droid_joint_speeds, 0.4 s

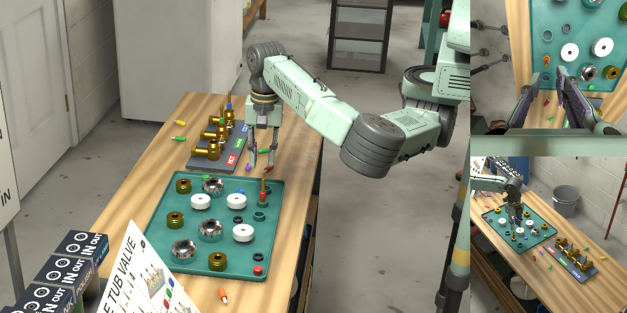R joints -82 102 73 125 -110 -96 32, 580 105 129, 1 -1 -100, 98 21 0, 28. Torso joints 560. Camera 205 1430 869, 28 -84 -47, -95 -32 1

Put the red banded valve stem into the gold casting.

[-0.06, -0.03, 0.08, 0.07, 0.07, 0.06, 0.02, 0.77, -0.001]
